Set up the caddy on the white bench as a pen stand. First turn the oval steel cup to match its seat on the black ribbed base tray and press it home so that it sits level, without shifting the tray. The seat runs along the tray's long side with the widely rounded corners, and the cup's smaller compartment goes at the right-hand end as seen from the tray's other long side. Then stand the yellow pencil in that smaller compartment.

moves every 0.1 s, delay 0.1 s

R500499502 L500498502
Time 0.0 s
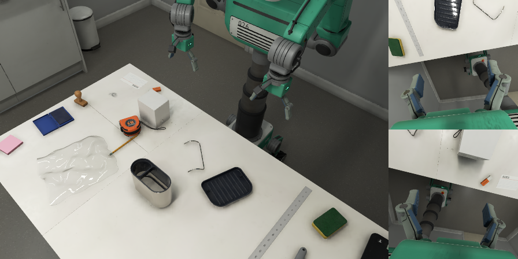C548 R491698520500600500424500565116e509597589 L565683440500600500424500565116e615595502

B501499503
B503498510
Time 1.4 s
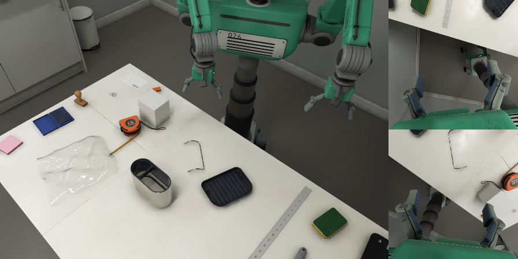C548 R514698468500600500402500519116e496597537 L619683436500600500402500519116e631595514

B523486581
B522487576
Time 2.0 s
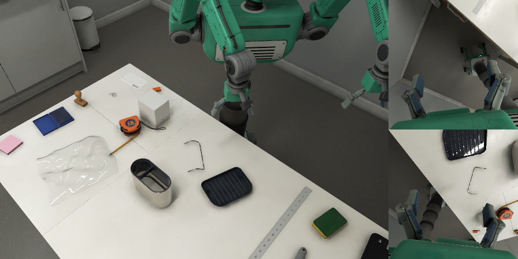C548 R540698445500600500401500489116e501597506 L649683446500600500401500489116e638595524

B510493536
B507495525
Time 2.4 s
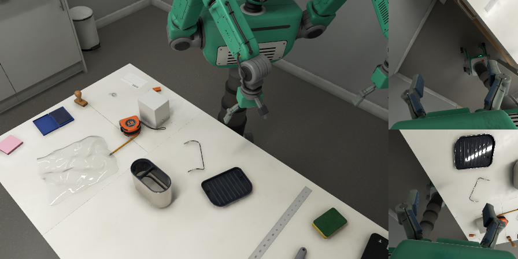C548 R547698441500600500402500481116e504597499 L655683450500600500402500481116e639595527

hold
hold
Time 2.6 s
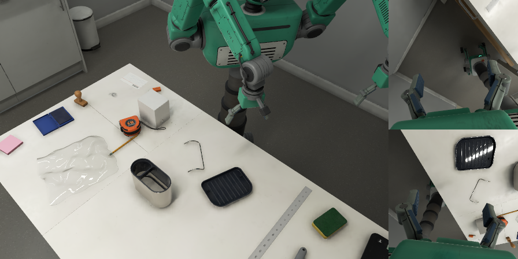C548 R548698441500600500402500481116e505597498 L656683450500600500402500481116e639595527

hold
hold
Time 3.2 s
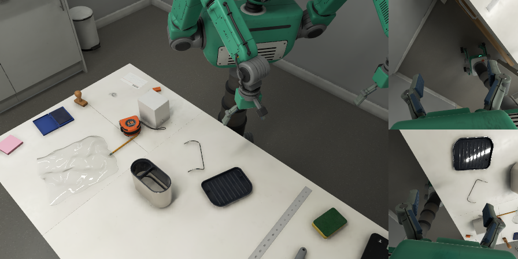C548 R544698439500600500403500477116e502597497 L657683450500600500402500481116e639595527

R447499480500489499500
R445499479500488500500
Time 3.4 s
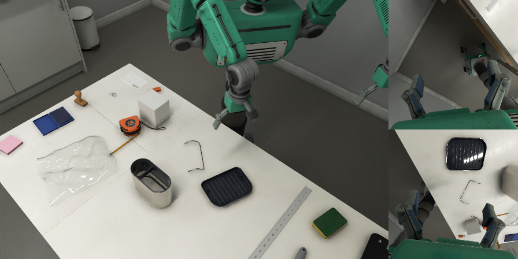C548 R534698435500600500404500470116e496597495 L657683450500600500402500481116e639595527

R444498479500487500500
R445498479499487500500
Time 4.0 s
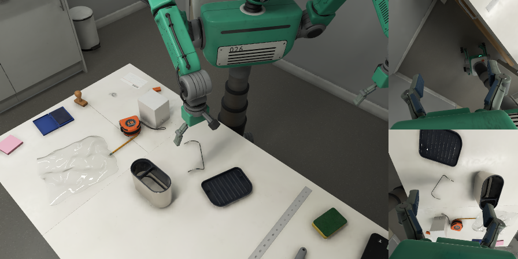C548 R498698420501600501418501443116e467604489 L656683450500600500402500481116e639595527

R451511481499489501500
R455520483499490500500
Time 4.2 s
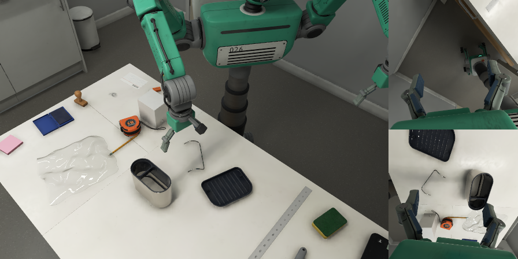C548 R487700415500600500423501437116e460608487 L656683450500600500402500481116e639595527

R460531485499492500500
R464538486500494501500
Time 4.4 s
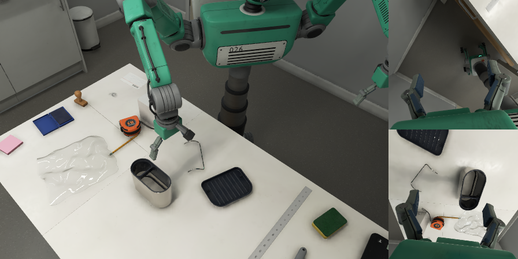C548 R478706412501600500427501432116e455612484 L656683450500600500402500481116e639595527

R467541487500494501500
R471538489499495501500
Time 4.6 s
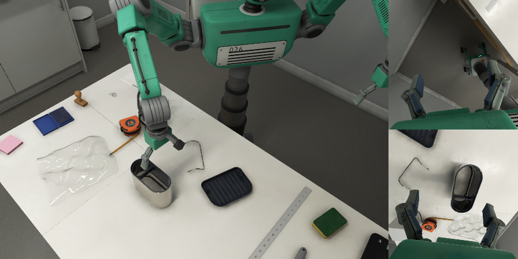C548 R471715409500600501430501429116e452618480 L656683450500600500402500481116e639595527

R478528492499496500500
R486517495499497500500
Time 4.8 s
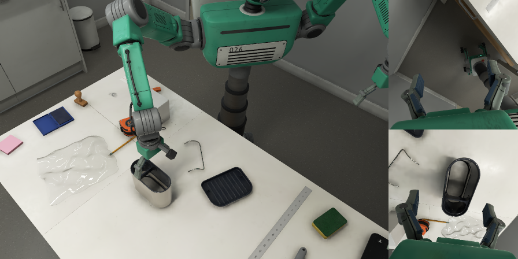C548 R466723406500600501432501427116e450622477 L656683450500600500402500481116e639595527

R494507498
hold
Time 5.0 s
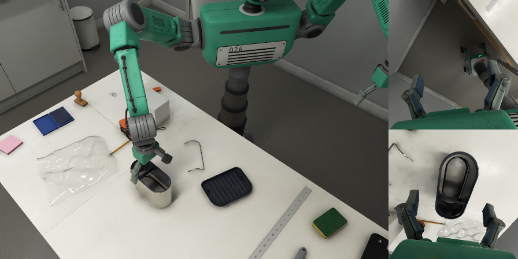C548 R464725405501600500433501426116e449624476 L656683450500600500402500481116e639595527

hold
R501497502
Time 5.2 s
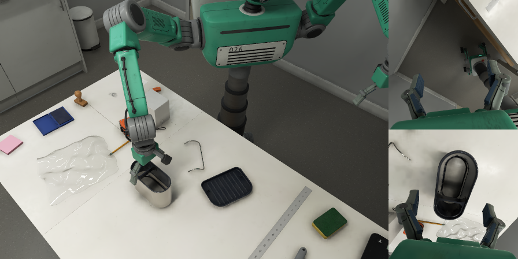C548 R464725405500600500433500426116e449624476 L656683450500600500402500481116e639595527

hold
hold
R501497501
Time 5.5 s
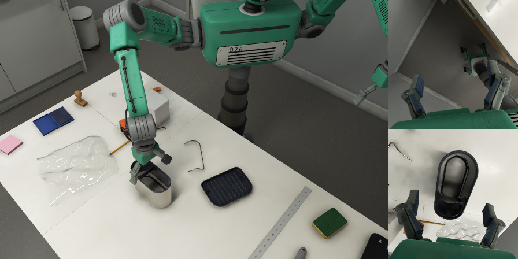C548 R464725406500600500433500426116e449624476 L656683450500600500402500481116e639595527

R502496502
hold
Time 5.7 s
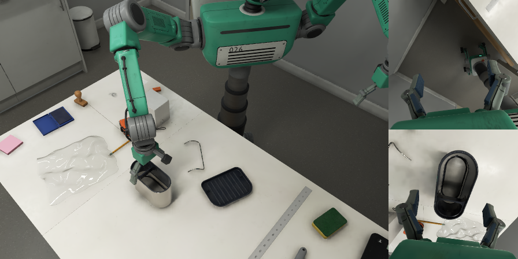C548 R464725405500600500433500426116e449624476 L656683450500600500402500481116e639595527

hold
hold
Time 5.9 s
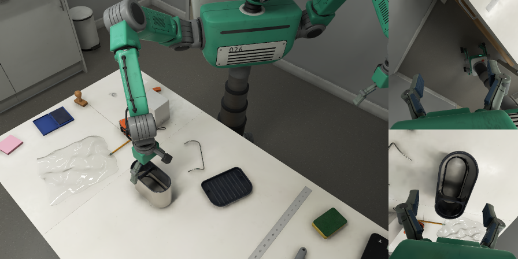C548 R464724406500600500433500426116e449624476 L656683450500600500402500481116e639595527

R501503501
R502509501
R502518500e501513489
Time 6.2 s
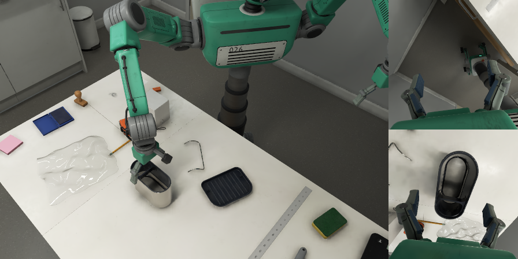C548 R464725406500600500433500426116e449624475 L656683450500600500402500481116e639595527

R502525500e501516487
R502528501500501500500e502517486
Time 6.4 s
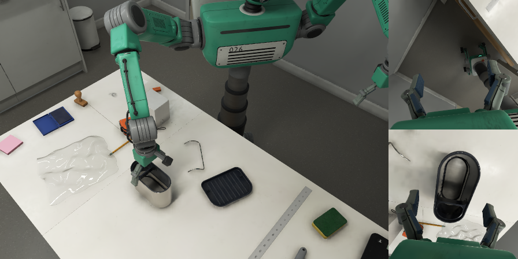C548 R465730405500600500433500426116e449627473 L656683450500600500402500481116e639595527

R501526501e503516487
R501518501e502513490
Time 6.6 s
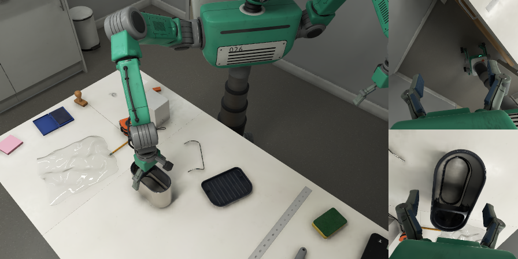C548 R465735405500600500433500426116e449629472 L656683450500600500402500481116e639595527

R501511502499500500460e501510493
R501505501499500500460
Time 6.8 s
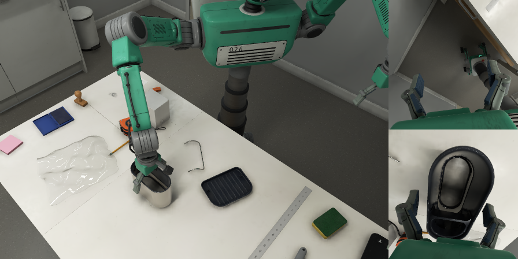C548 R465740405500600500432500426116e450632470 L656683450500600500402500481116e639595527

R500502502500500500460
R501499501500500500460
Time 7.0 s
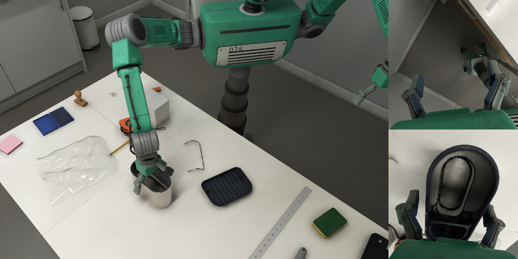C548 R465741405500600500432500426107e450632469 L656683450500600500402500481116e639595527

R501498502500500500460
R501497502500500501490
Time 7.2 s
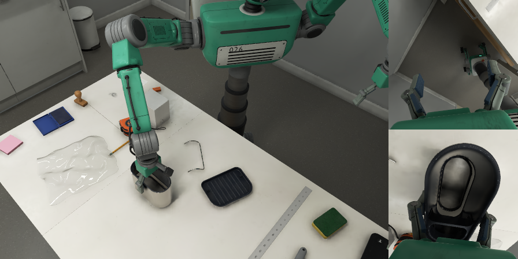C548 R465742405500600500432500426086e450632469 L656683450500600500402500481116e639595527

R501497501500500501490
R501497501500500500490
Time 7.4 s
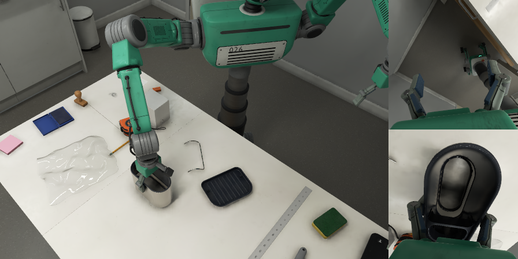C548 R465742405500600500432500426085e450632469 L656683450500600500402500481116e639595527

hold
hold
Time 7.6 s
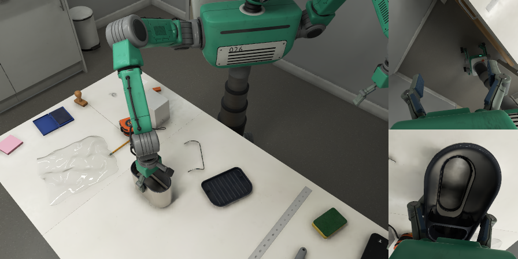C548 R465742405500600501432500426085e450632469 L656683450500600500402500481116e639595527

hold
hold
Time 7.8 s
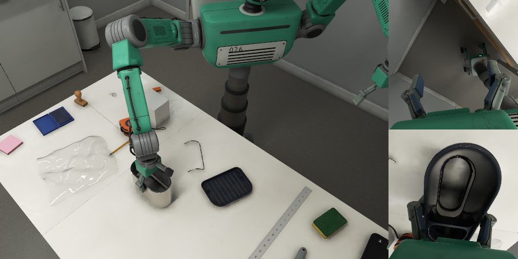C548 R465742405500600500432500426085e450632469 L656683450500600500402500481116e639595527

hold
R501491501
R502484501499499500500
R508476502499496500500
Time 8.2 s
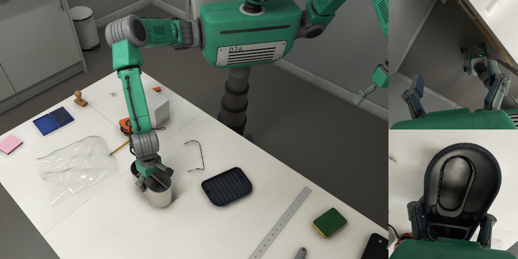C548 R465740405500600500432500426085e450631470 L656683450500600500402500481116e639595527

R516472502500492500500
R532476501500485500500
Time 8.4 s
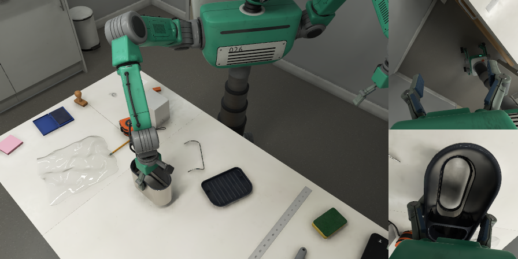C548 R466737405500600500434500425085e450630471 L656683450500600500402500481116e639595527

R546485500500478501500
R557493500500472501500
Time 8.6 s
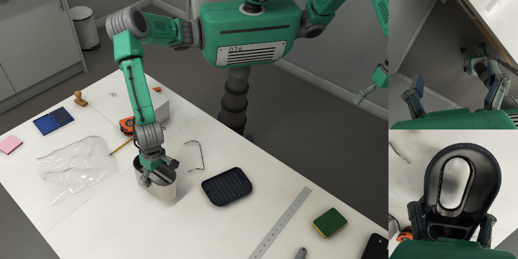C548 R471732405501600500441500419085e452627472 L656683450500600500402500481116e639595527

R561496500500470500500
R562497500500470499500e525509484
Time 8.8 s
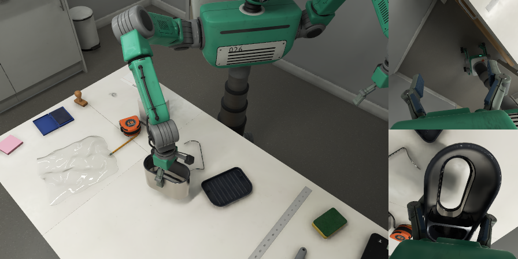C548 R486731405499600500463500407085e460626469 L656683450500600500402500481116e639595527

R563497501500469499500e526511484
R562497500500469499500e529512484
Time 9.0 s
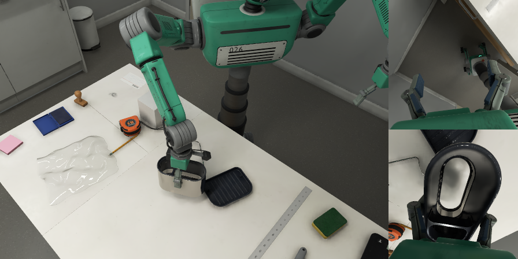C548 R495731405500600500479500402085e463627467 L656683450500600500402500481116e639595527

R562498500500469500500e532513484
R561498500500471500500
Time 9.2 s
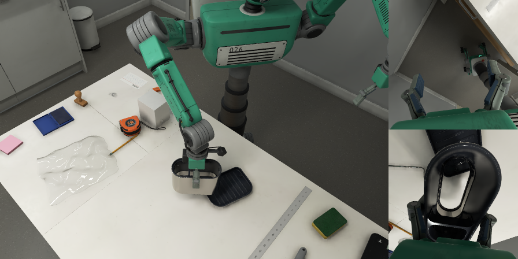C548 R508731405500600500502500400085e468629464 L656683450500600500402500481116e639595527

R558500501499472499500
R548504501499478499500
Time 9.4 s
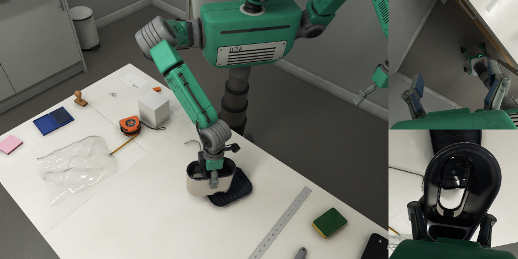C548 R524731405499600501528501404085e479632460 L656683450500600500402500481116e639595527

R536508501500484500500
R522509501500491500500
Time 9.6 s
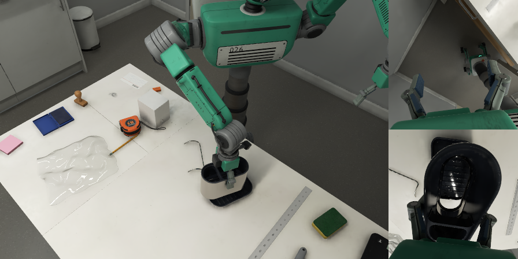C548 R533732405500600500542500409085e484635459 L656683450500600500402500481116e639595527

R511507501
R503503501
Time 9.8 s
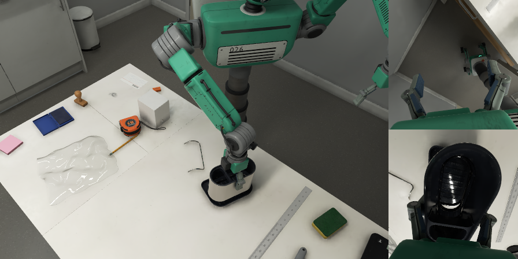C548 R537735405499600500547501412085e486637458 L656683450500600500402500481116e639595527

hold
hold
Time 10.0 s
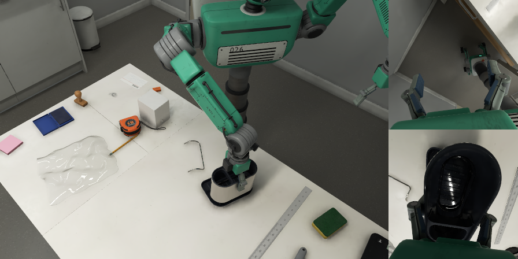C548 R538736405500600500547500412085e487637458 L656683450500600500402500481116e639595527

hold
hold
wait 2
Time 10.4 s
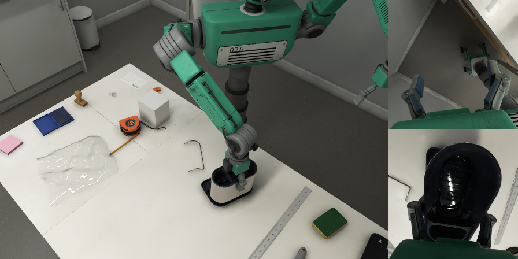C548 R538736405500600500547500411085e487637458 L656683450500600500402500481116e639595527

R498498501
hold
hold
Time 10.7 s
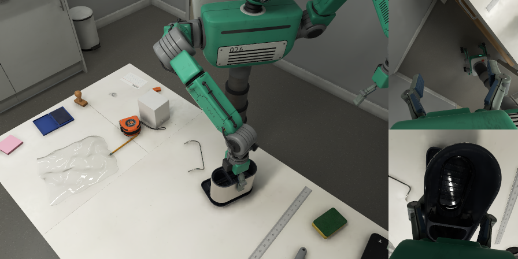C548 R537736405500600500546500411085e486637458 L656683450500600500402500481116e639595527

R500498502
hold
R500499502
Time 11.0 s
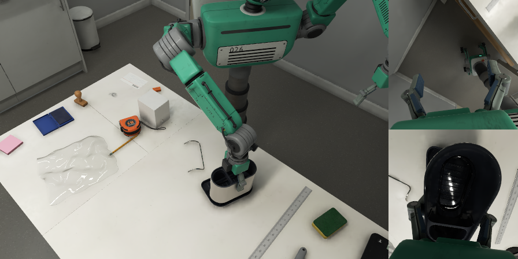C548 R537736405500600500546500411085e486637458 L656683450500600500402500481116e639595527

R500501501
R500504501
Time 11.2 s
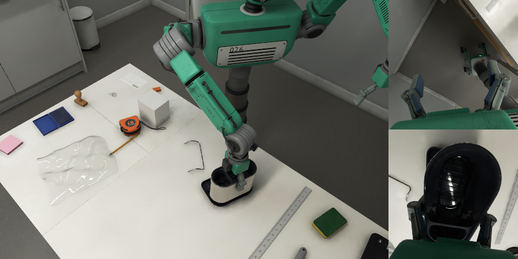C548 R537736405500600500546500411085e486637458 L656683450500600500402500481116e639595527

R501507501
R501509502
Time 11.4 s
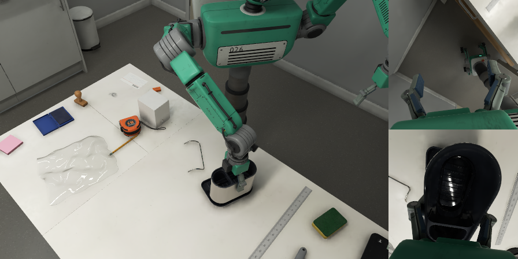C548 R537737405500600500546500411085e487638457 L656683450500600500402500481116e639595527

R500510502
R499511501
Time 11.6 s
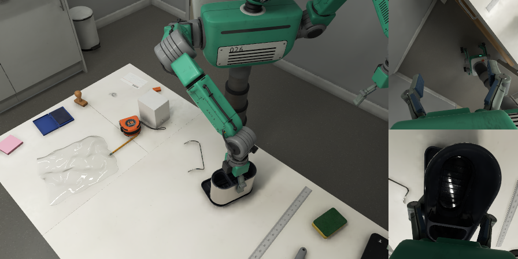C548 R538740405500600500546500411085e487639456 L656683450500600500402500481116e639595527

R499513501
R499517501
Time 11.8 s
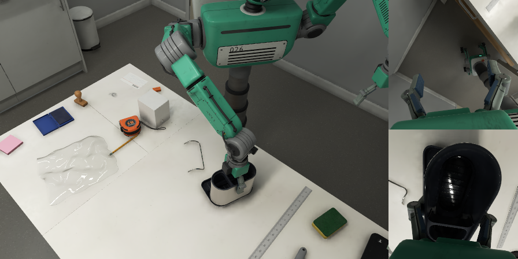C548 R538740405500600500546500411085e488640456 L656683451500600500402500481116e639595527

R499519501
R499520501
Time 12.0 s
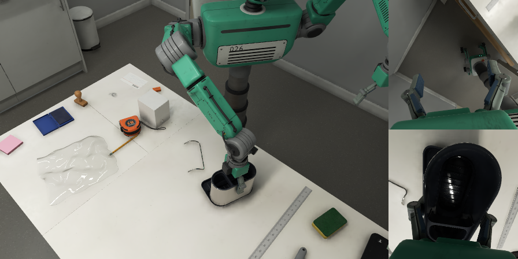C548 R538741405500600500546500411085e488641456 L656683451500600500402500481116e639595527

R499518501
R499513501
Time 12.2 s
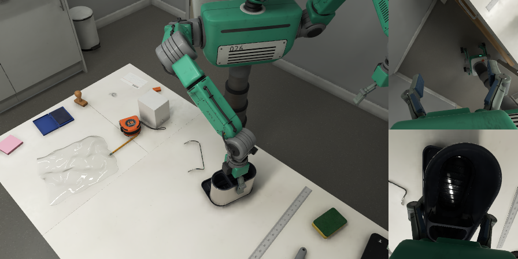C548 R538741405500600500546500411085e488641456 L656683451500600500402500481116e639595527

R499506501
R499500502501499500500
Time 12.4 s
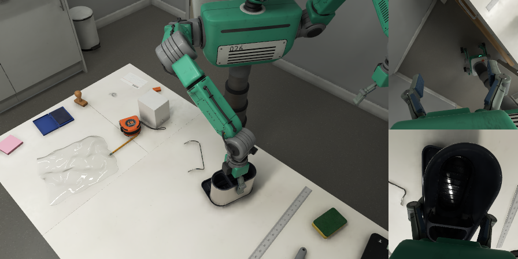C548 R538741405500600499546499411085e488640456 L656683451500600500402500481116e639596527

R499496502
R499495502
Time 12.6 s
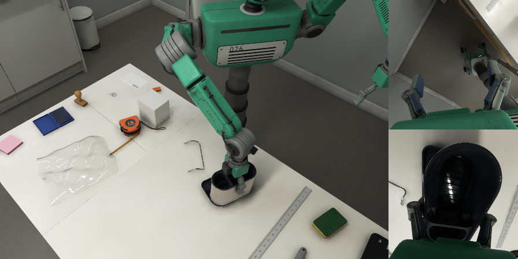C548 R538741405500600499547499412085e487640456 L656684450500600500402500481116e639596527

R499495502
hold
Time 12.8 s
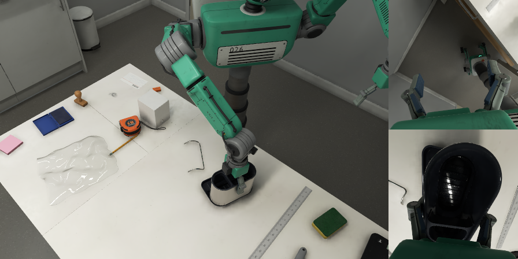C548 R538740405500600500547500412085e487639456 L656684450500600500402500481116e639595527

hold
hold
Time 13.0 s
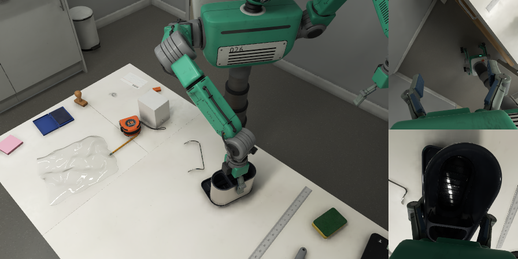C548 R538740405500600500547500412085e487639457 L656683450500600500402500481116e639595527

R500498501
R500500501500500500518
hold
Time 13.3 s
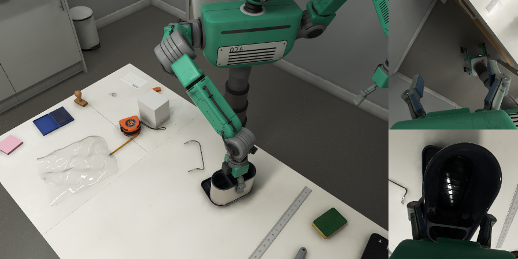C548 R538740405500600500547500412085e487639456 L656683450500600500402500481116e639595527

R500500502
hold
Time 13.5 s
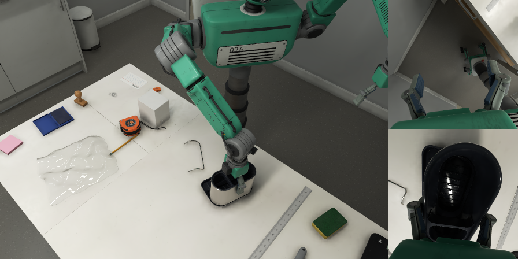C548 R538741405500600500547500412085e487639456 L656683450500600500402500481116e639595527

hold
hold
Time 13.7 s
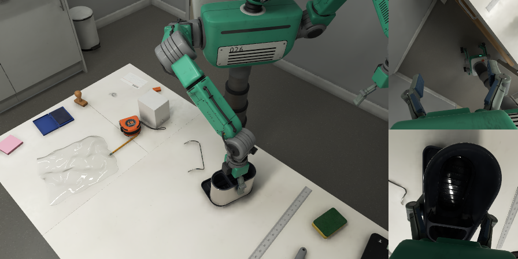C548 R538741405500600500547500412107e487639456 L656683450500600500402500481116e639595527

R499499501
hold
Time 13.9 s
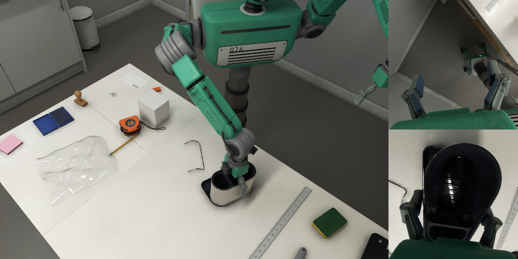C548 R538741405500600500547500412108e487640456 L656683450500600500402500481116e639595527

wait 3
R500492501
R500483501e497497501
